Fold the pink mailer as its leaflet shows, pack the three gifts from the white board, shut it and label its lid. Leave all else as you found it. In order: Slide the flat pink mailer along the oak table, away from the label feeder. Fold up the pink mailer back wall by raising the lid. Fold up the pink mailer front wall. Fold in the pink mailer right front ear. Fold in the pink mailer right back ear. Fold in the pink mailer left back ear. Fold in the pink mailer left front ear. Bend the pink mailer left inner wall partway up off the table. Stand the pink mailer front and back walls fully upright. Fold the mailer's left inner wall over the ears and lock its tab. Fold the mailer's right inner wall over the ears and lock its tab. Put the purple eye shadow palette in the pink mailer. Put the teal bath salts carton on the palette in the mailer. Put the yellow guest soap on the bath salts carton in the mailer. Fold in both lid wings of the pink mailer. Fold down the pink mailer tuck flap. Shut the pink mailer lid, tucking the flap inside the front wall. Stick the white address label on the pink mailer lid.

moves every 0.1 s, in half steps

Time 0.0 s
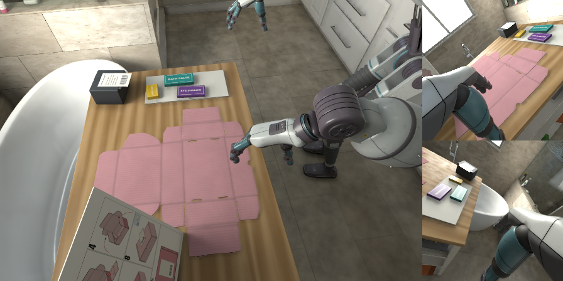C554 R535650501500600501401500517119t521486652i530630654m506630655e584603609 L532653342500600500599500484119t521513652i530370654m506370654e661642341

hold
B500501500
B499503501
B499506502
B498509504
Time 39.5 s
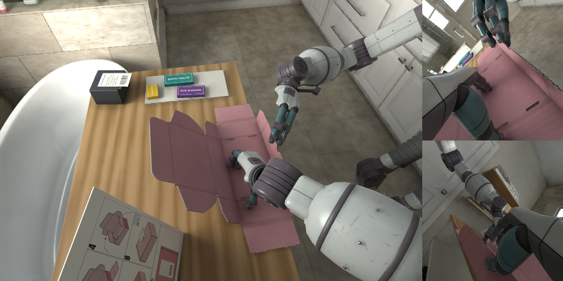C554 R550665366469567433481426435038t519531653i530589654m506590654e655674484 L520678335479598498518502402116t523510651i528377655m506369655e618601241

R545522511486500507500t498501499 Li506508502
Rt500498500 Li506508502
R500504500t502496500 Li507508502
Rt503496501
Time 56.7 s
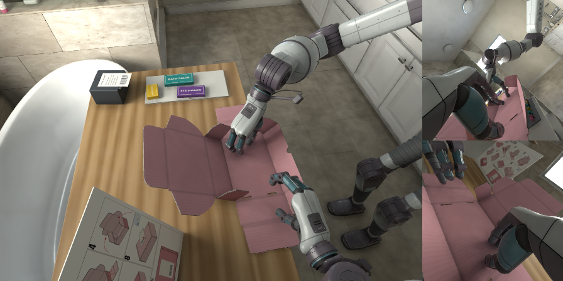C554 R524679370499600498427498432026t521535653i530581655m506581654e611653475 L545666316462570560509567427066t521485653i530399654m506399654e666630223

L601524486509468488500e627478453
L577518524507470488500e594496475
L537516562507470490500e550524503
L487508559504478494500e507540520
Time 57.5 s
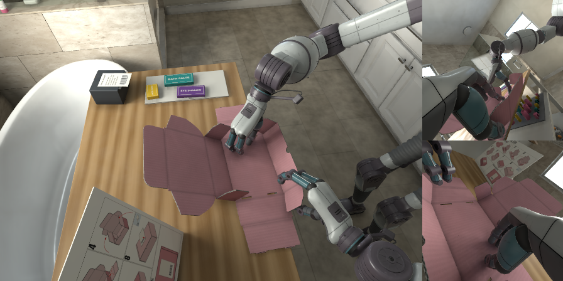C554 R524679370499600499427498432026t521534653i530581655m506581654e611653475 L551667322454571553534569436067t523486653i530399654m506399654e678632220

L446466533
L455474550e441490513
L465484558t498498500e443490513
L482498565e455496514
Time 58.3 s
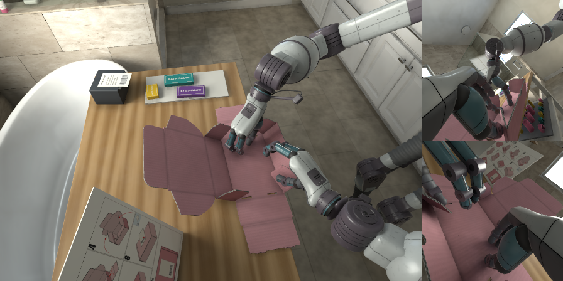C554 R524679370499600499427498432026t522535653i530581655m506581654e611652475 L545665343453571553533569436065t520485653i530399654m506399654e662631225

L511518513t501499500e506510502
L487494489t502500500e500498498
L468474468e494486494
L465468448e501482490
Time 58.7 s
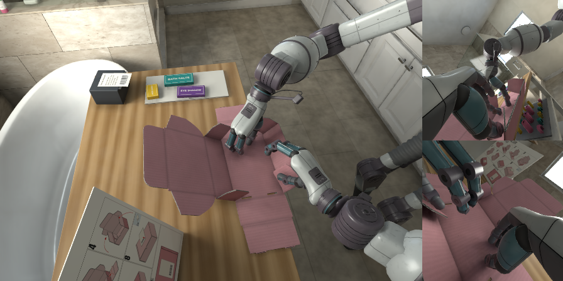C554 R524679370499600498427498432026t522535653i530581655m506581654e611653475 L544664342453571553533570436065t521484653i530399654m506399654e662631225

L473476436t501499500i500501500e515486487
L490484431504500500500t500496500i500504500m500504500e533500488
Rt501498501 L502492432508502498500t500492500i500508500m500507500
L516500435510504499500t500490500i500510500m500510500
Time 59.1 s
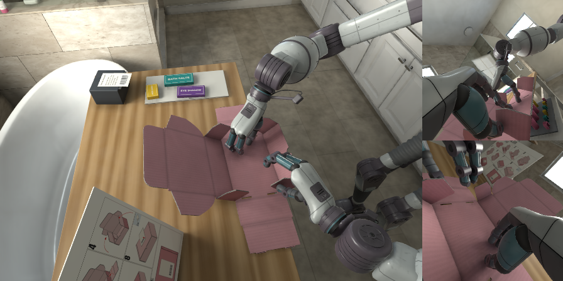C554 R524679370499600498427498432026t521535653i530581655m506581654e611653475 L542660329454570555533571438058t522481653i530402654m506402654e668631223

L522500437510504499500t500489500i500511500m500511500
Rt501498502 L527508441512502499500t500490500i500511500m500511500e562534503
L531510444512502499500t500499500i500503500m500503500e565546514
L537516446512504497500t500493498i500505499m500502499e565546516
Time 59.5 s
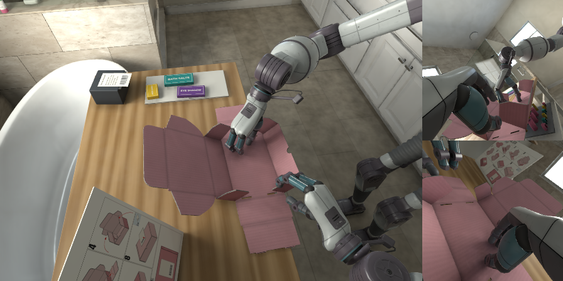C554 R524678370499600498427498432026t521535654i530581655m506581654e611653475 L548660317455566561532575443035t522470653i530415654m506414654e680637223

L537514448510504497500t500501500i500501500m500501500e561542517
Rt501497500 L537516448510504499500t500497500i500504500m500504500e559546523
L537516450510504499500t500499501e557542523
L526514463508502498500t500498500i500501500m501500500
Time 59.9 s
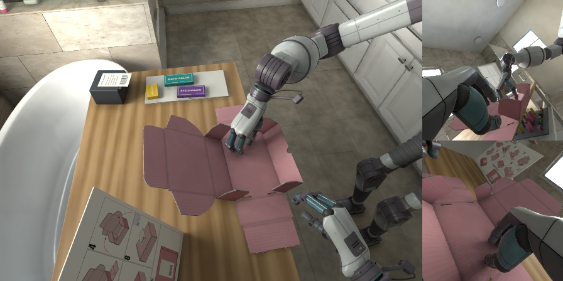C554 R524678370499600498427498432026t521535654i530581655m506581654e611653475 L557662307457561567531579447031t522468653i530417654m506416654e692645227

L509508482t501486497i500508498m500504499
Lt500499500i500501500m500501500
Lt500494499i500503500m500502500
Lt499506502i500496502m500498501
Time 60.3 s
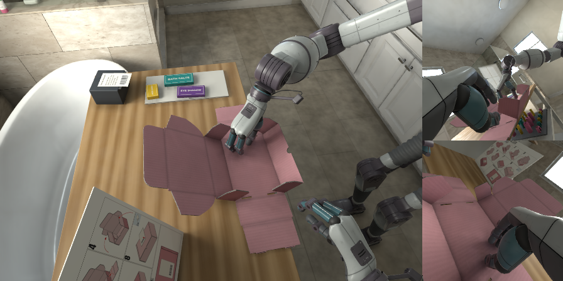C554 R524679370499600498427498432026t521535653i530581655m506581654e611653475 L559662305458560568531580448023t522462652i530421654m506418654e694646228

Li500497501m500500501
hold
Rt502498501 L494504500m500501500
L492506500
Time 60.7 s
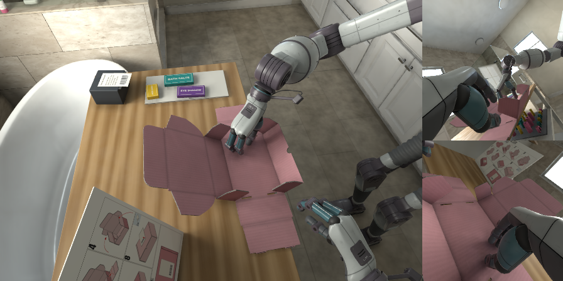C554 R524679370499600498427498432026t521535653i530581655m506581654e611653475 L559662305458560568531580448028t521466654i530418655m506418655e694646228

Li500501500
hold
hold
L505538488
L513572477
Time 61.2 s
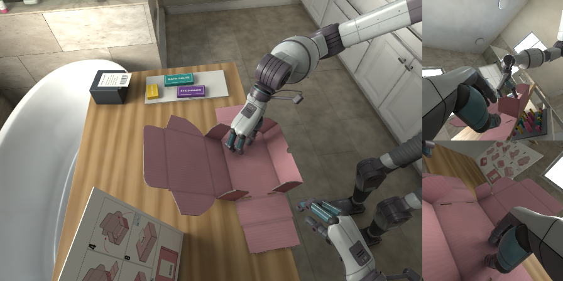C554 R524679370499600498427498432026t522535653i530581655m506581654e611653475 L559664304458560568531580448027t521466654i530419655m506418654e694647228

L511596477e517534527
Rt501497500 L495588484e496532528
L461566490e464530528
L432534490498502498500e437518523
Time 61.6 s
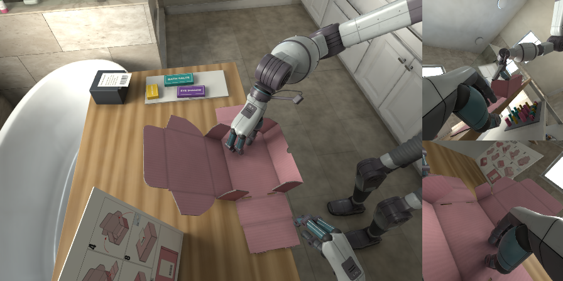C554 R524679370499600499427498432026t521535653i530581655m506581654e611653475 L558681300458560568531580449027t521466654i530419655m506418654e694654234

L436478492494504496500e434484494
L456436500488508493500e446450467
Rt501498502 L462416506484512491500e438436459
L449418515484518491500t500499499e415440471
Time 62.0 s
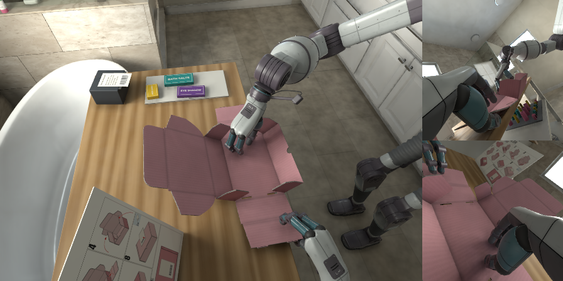C554 R524679370499600499427498432027t521534653i530581655m506581654e611652475 L548672300464565566531576442028t521467654i530419655m506418654e681648231

L438426527484520491500
Rt502498501 L438430537482520491500
L455434556482520493500
L472438569482518493500t500498500
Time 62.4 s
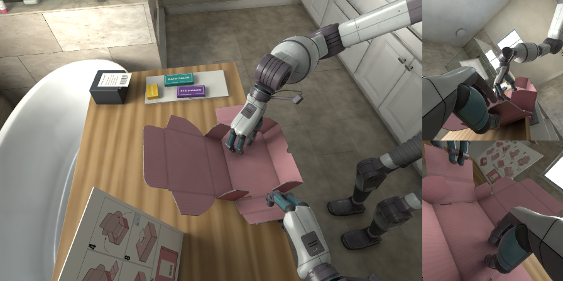C554 R524679370499600499427498432026t521534653i530581655m506581654e611652475 L538657307477575563526567430028t521467653i530419655m506418654e662638230

L483452583482512493500t500497500e434462504
L481462589480504493500
L481478595480500495500
L481488583484500495500
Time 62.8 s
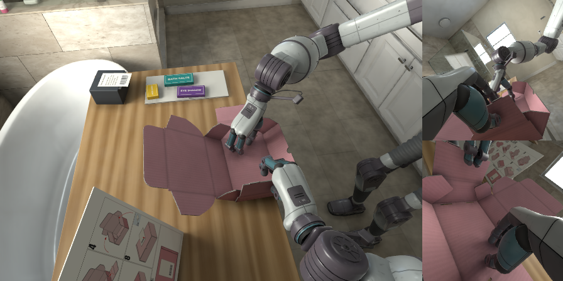C554 R524679370499600499427498432026t521535653i530581655m506581654e611653475 L535649324484583553525555421027t521466653i530419655m506418654e649631232

L495502516498500500500
L505508438512500503500e539510484
L514508389520498505500e564512471
L517500383522498505500e562510473
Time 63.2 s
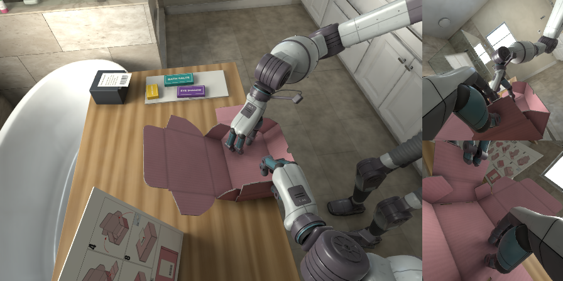C554 R524679370499600498427498432026t522535653i530581655m506581654e611653475 L537649319483581556525558423026t521465653i530419655m506418654e652632230

L514498387518494505500e562506473
L516498397514490503500t500502500i500498500m500499500e564498471
L528490435504480496500t500506500i500495500m500495500
L543484484495474488500t500509500i500492500m500492500
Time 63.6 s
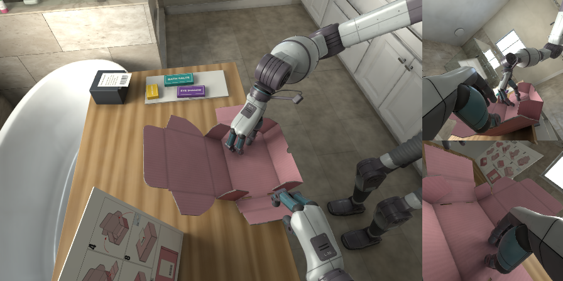C554 R524679370499600498427498432026t522534653i530581655m506581654e611653475 L541647300477576561529566430029t521467653i530417655m506417654e665631224

Rt501498501 L551478515489470481500t500511500i500490500m500490500
L549476521489468481500t500511500i500489500m500489500
L547478525489468481500t500509500i500491500m500491500
L547480527489468481500t500506500
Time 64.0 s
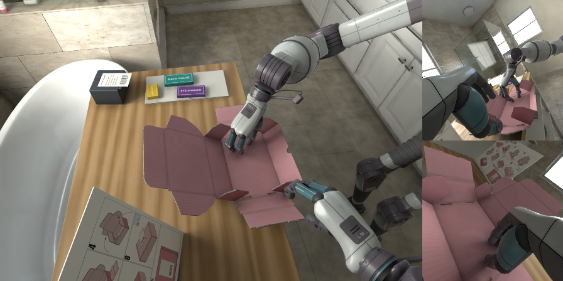C554 R524679370499600498427498432026t521535653i530581655m506581654e611653475 L551642303475583550552555434054t521479653i530405655m506404655e678617213

L540484530491470483500
L534490536491472483500
L524498543493474484500
L516502545491474483500
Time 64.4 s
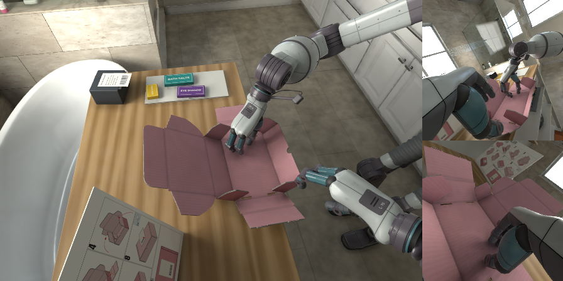C554 R524679370499600498427498432026t521535653i530581655m506581654e611653475 L559640310476589539570544443059t521482653i530402655m506402655e682604208

L507508548491472483500e473524511
L501512550489470483500
L495516552489468481500
L491516552489466481500
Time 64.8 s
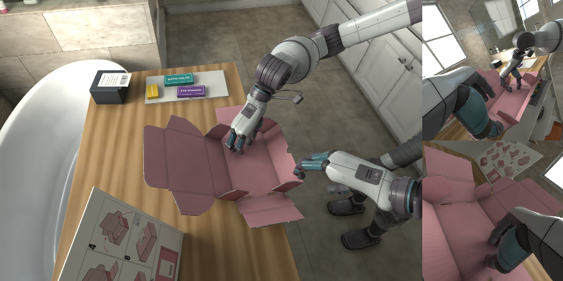C554 R524679370499600499427498432026t521535653i530581655m506581654e611653475 L561642320480594528584531456059t521482653i530402655m506402655e674611212

L489520549489466481500
L489524547489468483500
L489524547487468481500
L489528545487468481500
